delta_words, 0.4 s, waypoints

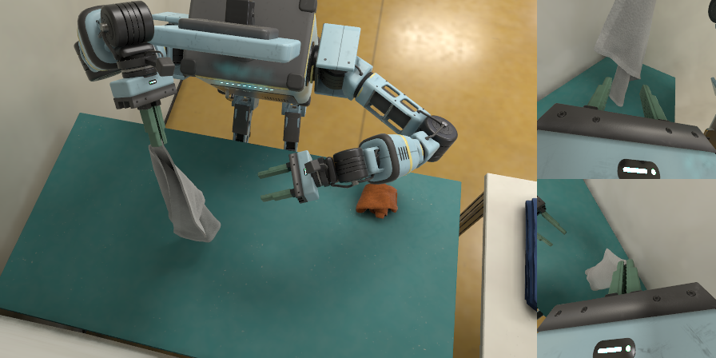R -240 696 411, 13 72 -68, -47 -56 -68, 3. L -49 941 418, -96 26 -12, -12 0 99, 50. Base. Camera 2106, -4 91 42, 100 4 0

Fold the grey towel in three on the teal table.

R left 1 ccw 7 close 3 L right 7 up 4 near 36 cw 11 B500500500
